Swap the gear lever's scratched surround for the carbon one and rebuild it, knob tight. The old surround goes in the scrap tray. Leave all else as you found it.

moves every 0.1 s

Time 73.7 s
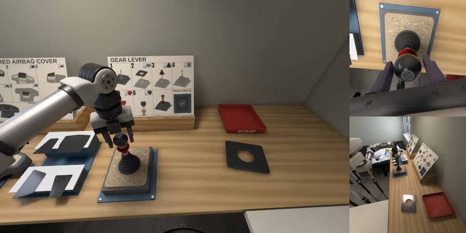C539 R454596332500600500596500527056e415556253

R500500500501552500500e500501500
R500500500500552500500e499502500
R500500500500552500500e500502501
R500500500500552500500e501497499
R500500500500552500500e500499500
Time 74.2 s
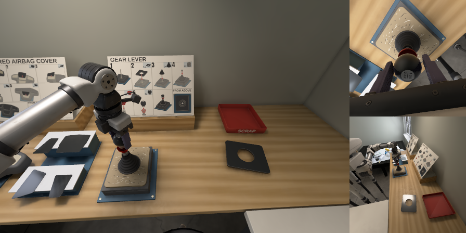C539 R454595332500600500582500443056e415555252

R500500500500552500500e500498499
R500500500500552500500e500499499
R500500500500552500500e499504501
R500500500500552499500e500500500
R500500500500552499500e500500500
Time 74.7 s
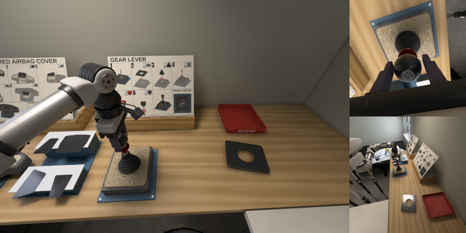C539 R454596333500600500490500400056e415556253

R500499500501552500500e501497499
R500500500501552500500
R500500500500552500500e500500501
R500500500500552500500e500500501
R500500500500552500500e501494498
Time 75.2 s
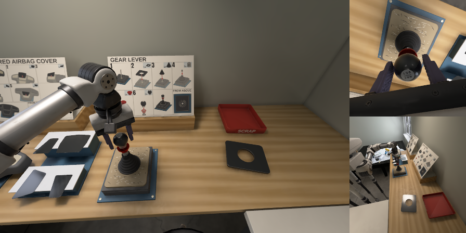C539 R454596332500600500412500452056e415556253

R500501500501552500500e500501500
R500500500501544500500
R500500500500524500500
hold
R500500500500501500500
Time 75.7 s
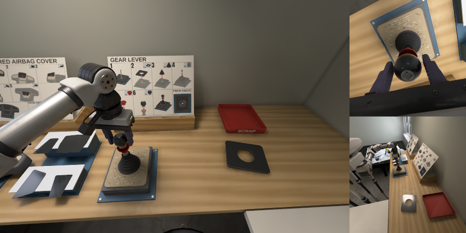C539 R454596332500600500401500510056e415558253

hold
hold
hold
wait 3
R501501501500499500460
R501500501500499500460
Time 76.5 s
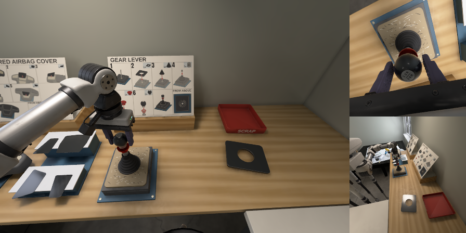C539 R454596333500600500400500510056e415558254

R500500500500497500460
R499500500500492500500
R500500500500474500460
R500500500500455500490e506479493
R501500499499446500490
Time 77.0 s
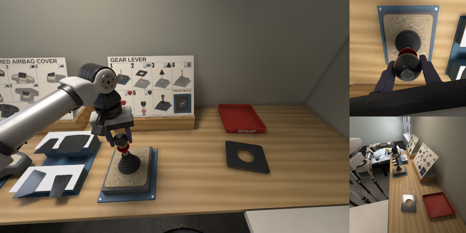C539 R454596333500600501407500463046e416554252

R501500499499444500490
R501500499499444500500e505486496
R501500499499444500500e503492499
R501500500499444500500e500501502
R501500500499445500500
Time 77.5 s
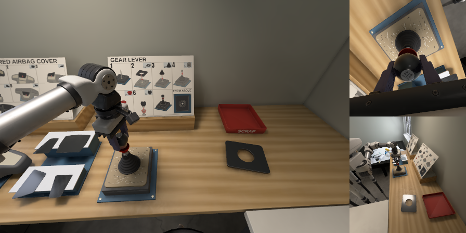C539 R454596333500600501485501401046e418547250

R501500500499445499500e500500502
R501500500499444499500e499502502
R501500500499444499500e499503503
R501500500499444499500e501499502
R501500500499444499500e501499502
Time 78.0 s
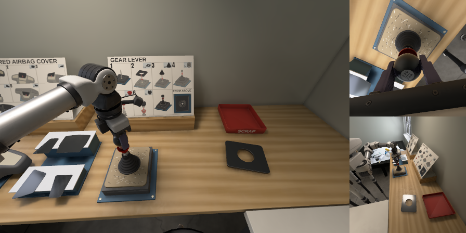C539 R453596333499600501578502437046e418547249

R501499500499445499500e499503503
R501499501499445499500e500500502
R501499501499444498500e499503503
R501499501499444498500e500499501
R501499501500444498500e499502501
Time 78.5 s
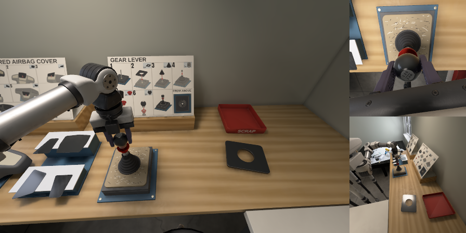C539 R454596332499600500594501535046e418546250

R501499501500444499500e499502500
R500499501500444499500e499503500
R500499501500444499500e498505500
R500499501500444499500e500501499
R500499501500444500500e500500499
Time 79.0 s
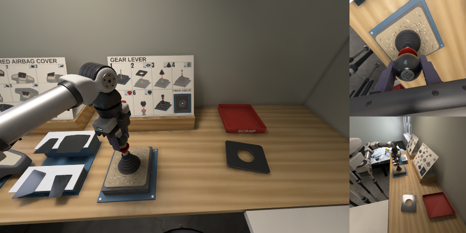C539 R454595333500600500517500598046e418547250

R500499501500444500500e501497498
R500499500500444500500e500498498
R500499500500448500500e501498499
R500499500500467500500
hold
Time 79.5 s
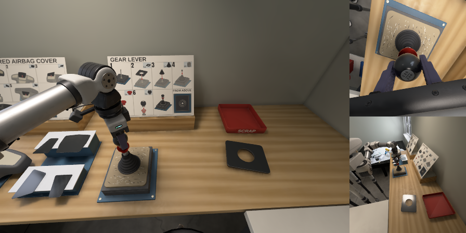C539 R454595333500600500441500580046e419545249

hold
hold
R500499500500500500510
hold
hold
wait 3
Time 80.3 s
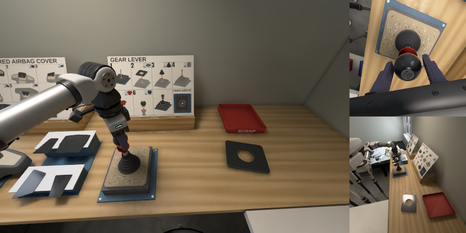C539 R454595333500600500440500580056e419545249

R500501500500512500500
R500501500500534500500
R500501500500550500500
R500500500501555500500e491526508
R500500500501555500500e494519506
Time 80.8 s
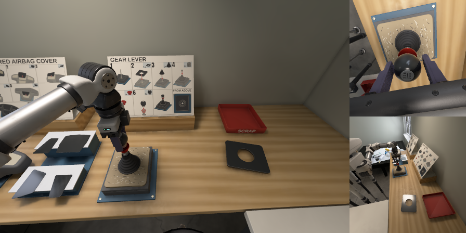C539 R454595333500600500490500599056e416553252

R500501500500555500500e498506502
R500501500500555500500e500500500
R500500500500555500500e500499500
R500500500501555500500e500500499
R500500500501555500500e500500499
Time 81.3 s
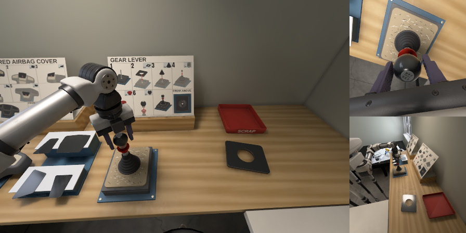C539 R454596333500600500586500552056e415555253

R500500500500555500500e500500500
R500500500500555500500e500500500
R500500500500555500500e500500500
R500499500500555500500e499501499
R500500500500555500500e500500500
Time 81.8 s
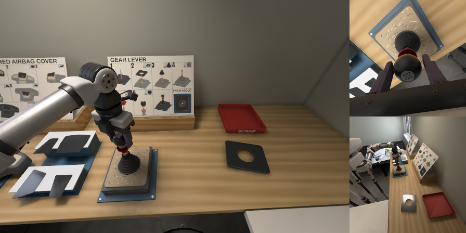C539 R454595333500600500589500454056e415555253

R500500500500555499500e500499499
R500500500500555499500e500499499
R500500500501556500500e500500499
R500500500501543500500
R500500500500521500500
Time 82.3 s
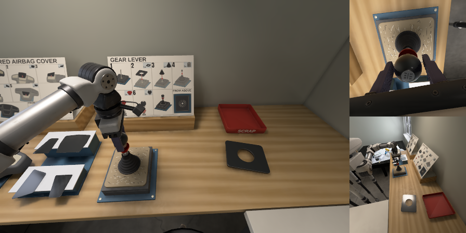C539 R454595333500600500512500401056e415556253

hold
hold
hold
R500500500500499500460
R500500500500499500460
R500500500500497500460
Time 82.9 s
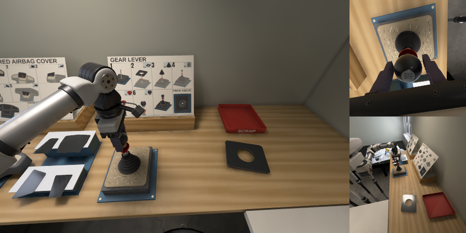C539 R454595333500600500509500400056e415556253

R500500500500492500500
R500500500500474500500
R500500500500456500460
R500500500500447500490
R500500500499445500490
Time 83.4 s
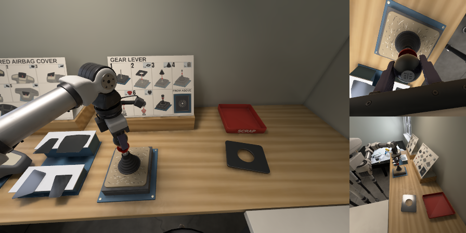C539 R454595333500600500569500427046e417550251

R500500500499445500490e504489497
R500500500499445500500e502495499
R500500500499446500500e500499500
R500500500499446500500e499502502
R501500500499445500500e500500502
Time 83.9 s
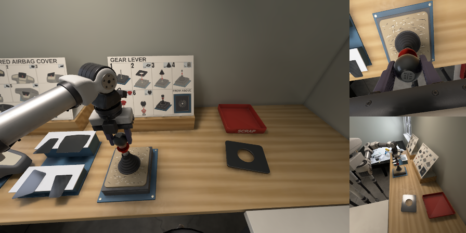C539 R454595333500600501598500520046e418547250

R501500500499445500500e500500501
R501500500499445500500e500499500
R501500500499446499500e499503501
R501499500499446499500e501497500
R501498500499445500500e500499501
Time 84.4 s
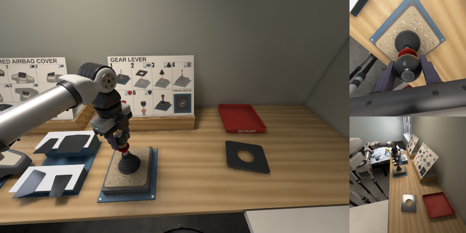C539 R454595333500600500534500594046e419546249

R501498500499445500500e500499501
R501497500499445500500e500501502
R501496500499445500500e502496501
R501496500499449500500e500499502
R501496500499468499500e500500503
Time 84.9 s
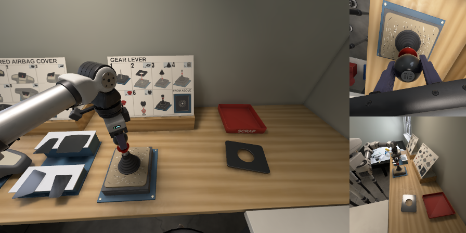C539 R454595333500600500442500582046e418546250

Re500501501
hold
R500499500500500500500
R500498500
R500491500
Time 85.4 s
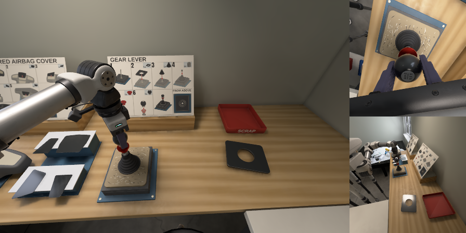C539 R454594333500600500439500579046e418546250

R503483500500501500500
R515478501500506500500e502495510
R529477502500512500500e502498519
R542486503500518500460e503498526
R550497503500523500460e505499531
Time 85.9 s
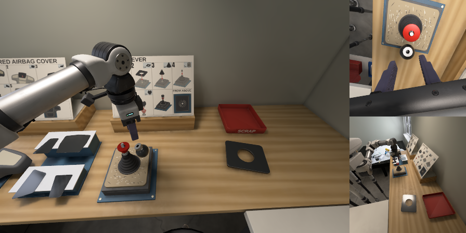C539 R468585334500600500457500590037e420544257

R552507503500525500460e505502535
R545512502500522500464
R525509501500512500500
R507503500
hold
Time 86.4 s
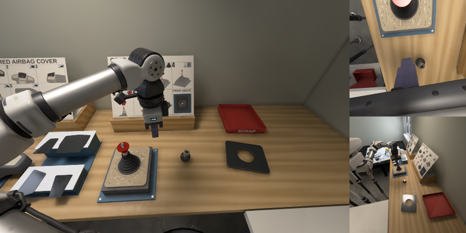C539 R483588334500600500481500598000e422544269

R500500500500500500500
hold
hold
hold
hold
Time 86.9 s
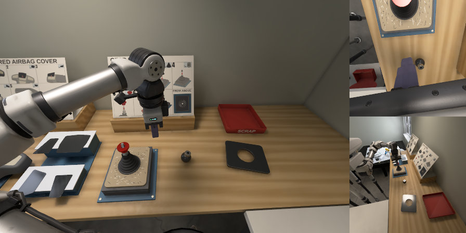C539 R483588334499600500481500598000e422544269

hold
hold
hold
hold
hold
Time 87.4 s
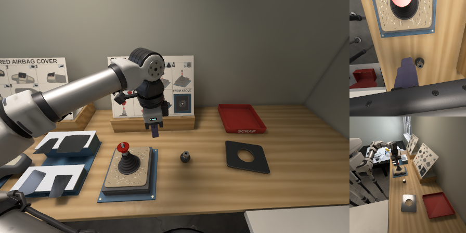C539 R483588334500600500481500598000e422544269

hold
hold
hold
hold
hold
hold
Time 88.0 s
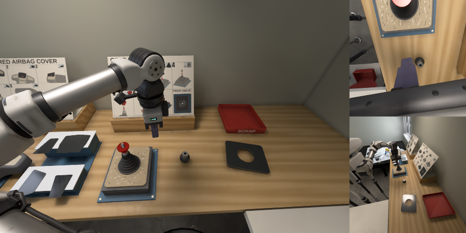C539 R483588334500600500481500598000e422544269

R506507500499505505540
R513515500499510510540e509498525
R522523501499516516540e515502542
R527528503499520521540e525495551
R530531504501522523540e536485552
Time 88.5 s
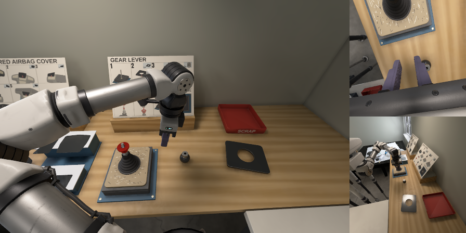C539 R492597335477597501503500600033e429543285

R531531504503523523531e544483551
R532530504505523523500e549488552
R532530506507523523500e551505556
R530532508510523521500e554513552
R528535509511523520500e558511545
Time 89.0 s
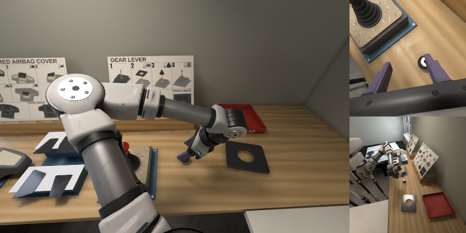C539 R508614338444578528544500590064e456541314

R519537509512522519500e557511537
R511538510513521517500e550516530
R504531509511517513500
R500522506508512508500
R499511503504507504500
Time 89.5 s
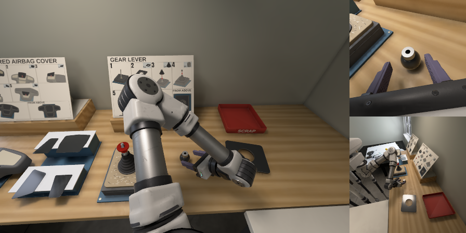C539 R514631343440551561571500570064e479548328

hold
hold
hold
R495506505
R492511511
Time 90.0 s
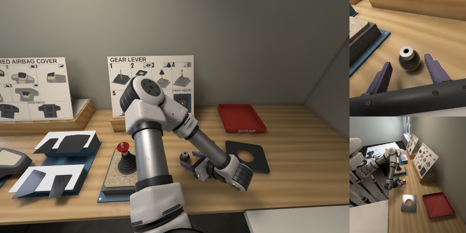C539 R513633344441550563573500568064e479549329

R491512512
R492510510
R493508508
R494506506
R497504503
